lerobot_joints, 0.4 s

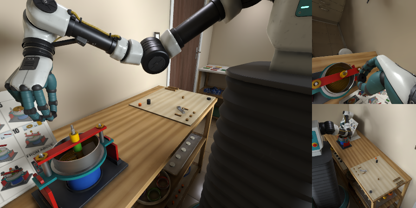R joints 36 35 77 63 -97 -55, 524 -386 244, -2 0 -100, 54 84 -1, 21, tips 15 27 124, 24 62 126, 6 64 125, -10 43 56, -22 42 51. Torso joints 455. Base. Camera 535 42 425, -59 -69 -41, -76 65 2
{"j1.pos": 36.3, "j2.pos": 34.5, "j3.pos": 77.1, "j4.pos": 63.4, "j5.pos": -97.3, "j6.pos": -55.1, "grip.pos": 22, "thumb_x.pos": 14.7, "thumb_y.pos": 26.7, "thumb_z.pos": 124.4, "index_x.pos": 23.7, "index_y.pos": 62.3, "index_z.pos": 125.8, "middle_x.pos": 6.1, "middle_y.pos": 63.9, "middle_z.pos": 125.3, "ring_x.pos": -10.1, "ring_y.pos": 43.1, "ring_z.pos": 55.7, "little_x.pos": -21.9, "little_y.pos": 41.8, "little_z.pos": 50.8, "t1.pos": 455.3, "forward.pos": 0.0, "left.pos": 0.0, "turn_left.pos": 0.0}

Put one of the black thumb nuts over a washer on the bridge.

{"j1.pos": 47.5, "j2.pos": 23.6, "j3.pos": 58.2, "j4.pos": 52.7, "j5.pos": -100.4, "j6.pos": -70.5, "grip.pos": 7, "thumb_x.pos": 17.7, "thumb_y.pos": 42.7, "thumb_z.pos": 120.4, "index_x.pos": 22.7, "index_y.pos": 51.3, "index_z.pos": 121.8, "middle_x.pos": 6.0, "middle_y.pos": 58.0, "middle_z.pos": 123.3, "ring_x.pos": -10.2, "ring_y.pos": 43.4, "ring_z.pos": 55.5, "little_x.pos": -21.5, "little_y.pos": 41.6, "little_z.pos": 51.2, "t1.pos": 455.3, "forward.pos": 0.1, "left.pos": 0.1, "turn_left.pos": 0.0}
